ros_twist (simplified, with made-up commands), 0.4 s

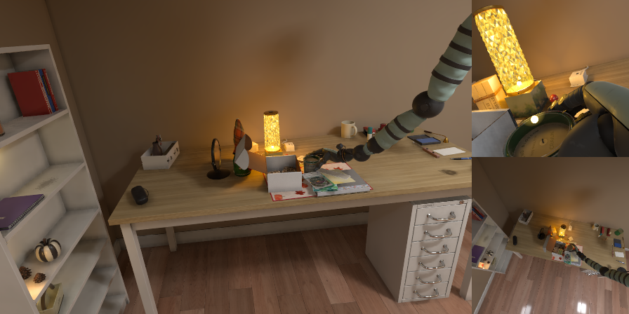R -69 571 810, -58 62 -53, 65 74 15, 96, tips 15 -12 123, 26 106 124, 5 106 126, -16 107 122, -40 102 103. Base. Camera -1235 -179 1439, 62 69 -38, 71 -69 -9

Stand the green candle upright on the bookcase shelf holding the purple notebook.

twist: {linear: {x: 0.000, y: 0.000, z: 0.000}, angular: {x: 0.00, y: 0.00, z: 0.00}}
gripper: {position: 0.067}
thumb: {thumb_x: 0.005, thumb_y: 0.043, thumb_z: 0.003}
index: {index_x: 0.003, index_y: 0.016, index_z: -0.007}
middle: {middle_x: 0.000, middle_y: -0.057, middle_z: 0.001}
ring: {ring_x: 0.004, ring_y: -0.050, ring_z: 0.005}
little: {little_x: 0.000, little_y: 0.000, little_z: 0.000}
cmd_vel: {linear: {x: 0.000, y: 0.000}, angular: {z: 0.000}}
